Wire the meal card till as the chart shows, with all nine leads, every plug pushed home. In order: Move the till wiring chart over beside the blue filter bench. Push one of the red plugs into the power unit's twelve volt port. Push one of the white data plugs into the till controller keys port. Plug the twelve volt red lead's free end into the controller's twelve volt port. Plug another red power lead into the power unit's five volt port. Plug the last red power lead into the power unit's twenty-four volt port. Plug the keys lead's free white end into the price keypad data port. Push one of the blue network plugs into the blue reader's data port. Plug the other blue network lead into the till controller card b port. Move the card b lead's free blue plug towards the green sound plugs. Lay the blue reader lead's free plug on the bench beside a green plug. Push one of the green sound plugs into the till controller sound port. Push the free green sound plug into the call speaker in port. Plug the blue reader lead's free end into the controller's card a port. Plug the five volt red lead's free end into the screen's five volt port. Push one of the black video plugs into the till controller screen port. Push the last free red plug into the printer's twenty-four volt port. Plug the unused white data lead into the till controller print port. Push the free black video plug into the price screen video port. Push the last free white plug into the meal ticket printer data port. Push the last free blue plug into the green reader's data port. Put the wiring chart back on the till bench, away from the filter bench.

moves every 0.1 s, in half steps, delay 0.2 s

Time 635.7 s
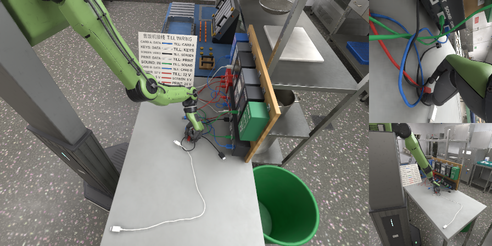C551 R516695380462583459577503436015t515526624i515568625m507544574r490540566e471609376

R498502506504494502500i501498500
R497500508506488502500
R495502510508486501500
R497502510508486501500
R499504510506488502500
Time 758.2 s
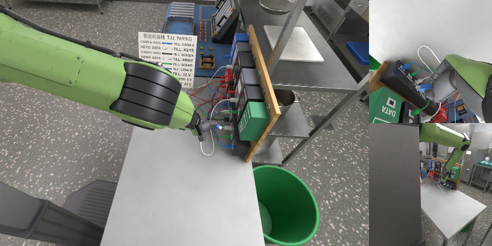C551 R539648366582530549462592508002t516535624i516560625m507545563r490543556e491551305

R529502487491480484500
R529500487489480484500t502509497
R525500487491480486500
R516500493496488491500
hold
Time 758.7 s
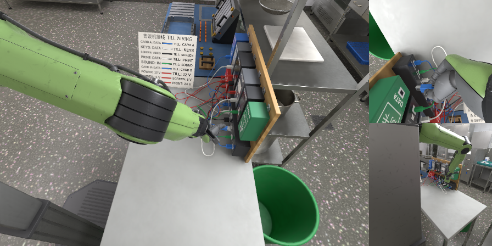C551 R547648363575524562475597492002t516535624i516560625m507545563r490543556e489555302

R500498500500500500500
Rt500509497i502490497
hold
R502500500500498500500
R514502501503492496500
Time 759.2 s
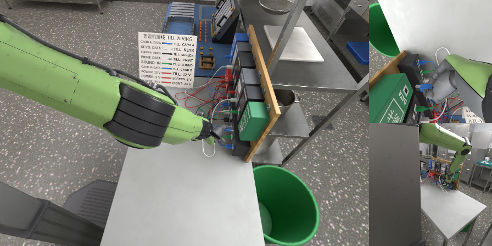C551 R548648363573523564478597490002t517535624i516560625m507545563r490543556e489556302

R526502501507486493500
R528502501507488493500
R522502500507492493500
R514504501507496495500
R508502502505500497500
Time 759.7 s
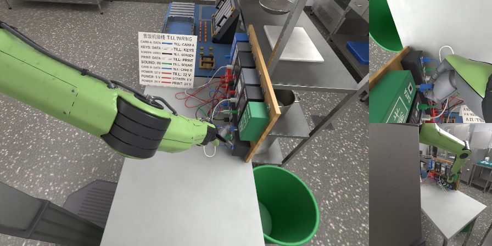C551 R553648363569517571483598493002t517535624i516560625m507545563r490543556e486563299

R506500501503500496500
R508500500
R509502498503500496500
R506502499
Rt500509497
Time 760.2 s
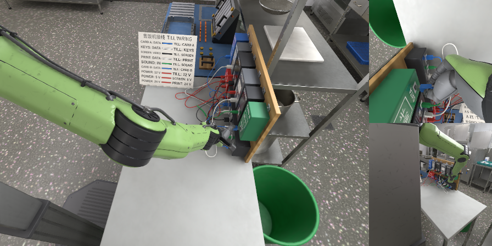C551 R556649363568513572486599496002t516535624i516560625m507545563r490543556e484567299

Rt501510497i501488496
Rt502513496i502486495
R502500500t503516495i503483494
Rt502509498i502490497
Rt503511496i502487495
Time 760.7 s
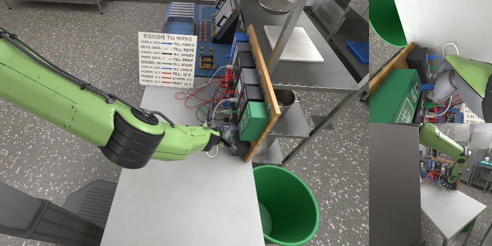C551 R556649363568512572486599497002t515536623i516559625m507545563r490543556e484568299

Rt503514495i502484494
Rt503517494i502482493
Rt503520493i503480492
Rt504522491i504478490
Rt504523490i504477489
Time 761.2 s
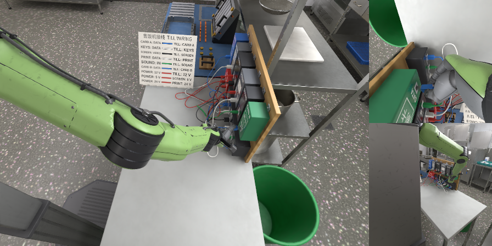C551 R556649363568512572486599497001t515536624i516559625m507545563r490543556e484568299

R498500500
R496498499498500502500i501476489
R494498499498500502500t506521491i500477489
R494496497497500504500t506514495i499485494
R495496493497500504500t505509497i500491497
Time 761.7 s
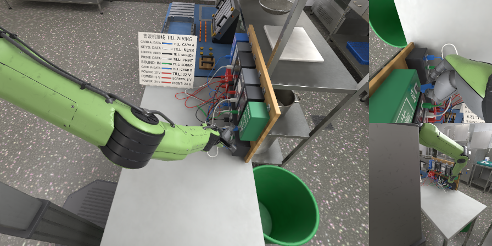C551 R556649363568513572486599495001t514536623i519559625m507545563r490543556e484567299

R497496493495500503500
R499496496498500502500t500510497
hold
hold
hold
